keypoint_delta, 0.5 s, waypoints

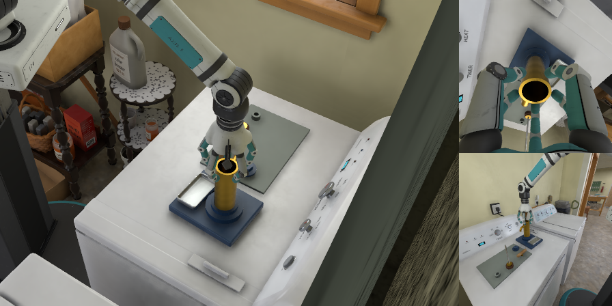R 39 1000 882, 0 100 0, -55 0 83, 63, tips 0 -39 147, 37 -12 147, 23 32 147, -23 32 147, -37 -12 147. Base. Camera 1190, 3 73 68, 100 -5 0

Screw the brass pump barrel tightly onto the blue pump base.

R499500500496499507509500493t500505500i495501500m497495500r504495500l505502500 B500500500
